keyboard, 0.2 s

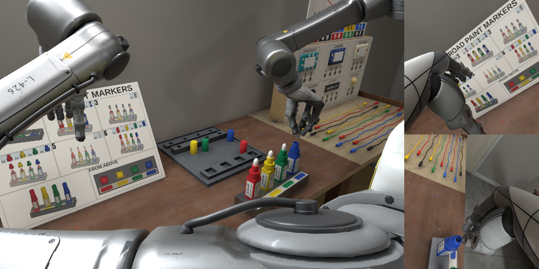R 283 354 771, 2 100 2, 95 -3 31, 2, tips 17 40 134, 25 58 135, 6 59 135, -11 47 60. L -250 255 557, 0 100 0, 61 0 -79, 104, tips 9 10 133, 25 -112 135, 7 -113 135, -11 -113 131. Base. Camera 530, 1 44 90, 100 -3 0

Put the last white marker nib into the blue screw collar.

R> f2 x2 thumb -1 -4 1 index 1 2 1 middle 0 1 1
